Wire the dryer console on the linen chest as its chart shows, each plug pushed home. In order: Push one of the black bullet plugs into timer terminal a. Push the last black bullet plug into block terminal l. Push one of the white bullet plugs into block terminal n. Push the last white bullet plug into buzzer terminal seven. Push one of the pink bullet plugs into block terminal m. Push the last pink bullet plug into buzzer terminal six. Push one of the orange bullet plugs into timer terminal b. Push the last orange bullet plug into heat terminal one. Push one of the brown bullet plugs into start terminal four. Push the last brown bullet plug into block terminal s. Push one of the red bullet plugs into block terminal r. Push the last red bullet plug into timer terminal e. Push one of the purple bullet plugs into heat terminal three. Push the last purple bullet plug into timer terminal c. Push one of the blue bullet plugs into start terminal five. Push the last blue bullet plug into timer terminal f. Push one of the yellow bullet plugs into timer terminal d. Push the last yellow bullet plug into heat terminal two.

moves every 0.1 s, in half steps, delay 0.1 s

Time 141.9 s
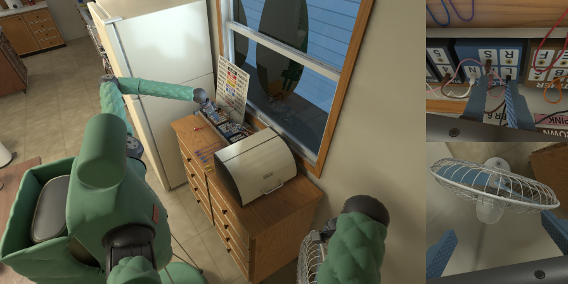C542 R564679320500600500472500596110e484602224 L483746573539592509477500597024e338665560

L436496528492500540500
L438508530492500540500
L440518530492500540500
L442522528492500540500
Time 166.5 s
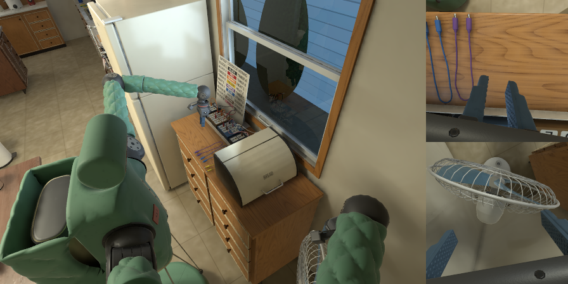C542 R564679320500600500472500596110e484603224 L458750560483597484470510595024e345665563

L480528431490490537500
L480530435492492538500
L480536439492492538500
L479542445492490538500
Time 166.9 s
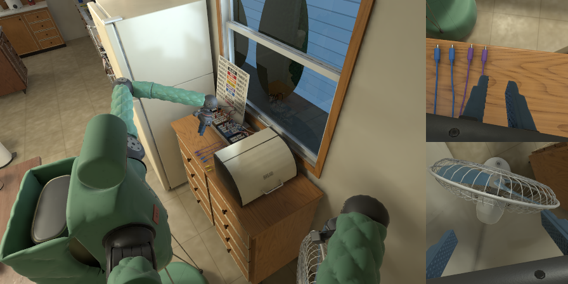C542 R564679320500600500472500596110e484603224 L455756548462590477462508592024e354676566

L481548457490490535500
L484552469492492532500
L487546479495494522500
L491536487
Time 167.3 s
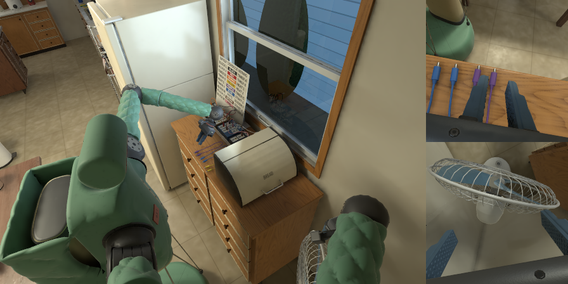C542 R564679320500600500472500596110e484603224 L451767538441574468454502589024e363688568

L494518494500500504500
hold
L498498498500500500500
hold
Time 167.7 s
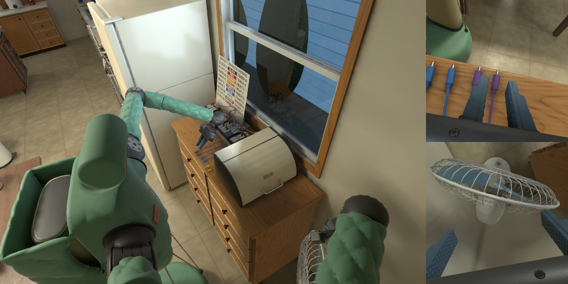C542 R564679320500600500472500596110e483603224 L450772536437570466453500588024e366691568

L498500500
L494510498
L488524495
L484532493
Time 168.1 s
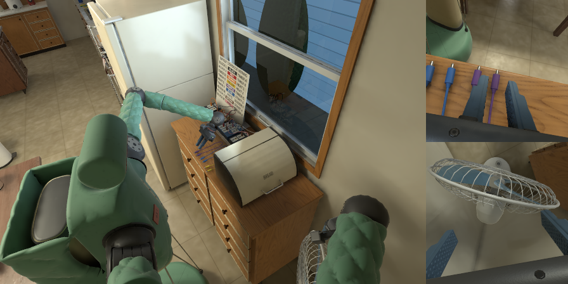C542 R564679320500600500472500596110e484603224 L450773536438570466453500588024e365691568

L485530491502502498500
L489522491
L492516494
L494508496
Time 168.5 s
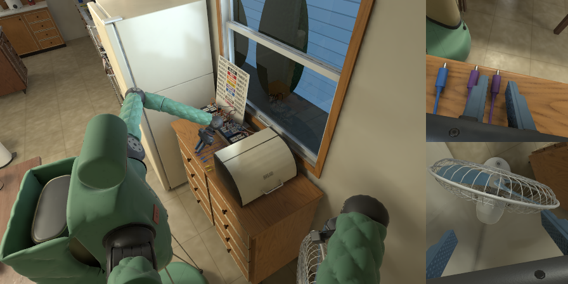C542 R564679320500600500472500596110e483603224 L447780535438571467454500589024e365692567

hold
L498496498500500500476
hold
hold
